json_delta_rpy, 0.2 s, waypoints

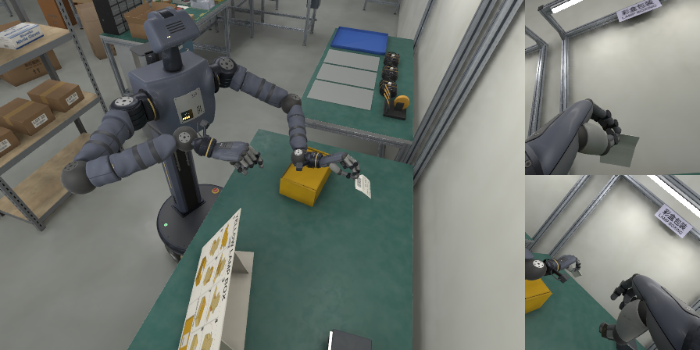R 560 -82 1131, 48 30 -82, 64 53 56, 28, tips 15 17 125, 15 77 125, 6 43 74, -10 40 66, -21 39 59. L 765 243 1008, 91 10 -39, -31 -45 -84, 0, tips 15 -43 124, 24 -52 124, 6 -54 125, -10 -43 56, -22 -42 51. Base. Camera 1036 -545 1797, -47 51 -72, 72 70 2

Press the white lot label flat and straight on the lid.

{"right": {"position": {"x": 0.0, "y": 2.8, "z": 0.0}, "rotation": {"roll": 0.3, "pitch": 0.1, "yaw": -0.1}, "grip": 0.30, "thumb": {"thumb_x": 0.1, "thumb_y": -0.2, "thumb_z": 0.0}, "index": {"index_x": 0.0, "index_y": -0.8, "index_z": 0.0}, "middle": {"middle_x": -0.1, "middle_y": 0.1, "middle_z": 0.7}, "ring": {"ring_x": -0.2, "ring_y": 0.6, "ring_z": 0.3}, "little": {"little_x": 0.1, "little_y": 1.0, "little_z": -0.6}}, "left": {"position": {"x": 0.0, "y": 2.8, "z": 0.0}, "rotation": {"roll": -0.2, "pitch": 0.0, "yaw": 0.3}, "grip": 0.01, "thumb": {"thumb_x": 1.4, "thumb_y": -8.7, "thumb_z": -3.4}, "index": {"index_x": -1.4, "index_y": 5.2, "index_z": -2.2}, "middle": {"middle_x": -0.1, "middle_y": 2.5, "middle_z": -0.9}, "ring": {"ring_x": -0.2, "ring_y": 0.1, "ring_z": -0.1}, "little": {"little_x": 0.6, "little_y": 0.5, "little_z": 0.3}}, "base": {"forward": -1.2, "left": -0.1, "turn_left": 11.6}}
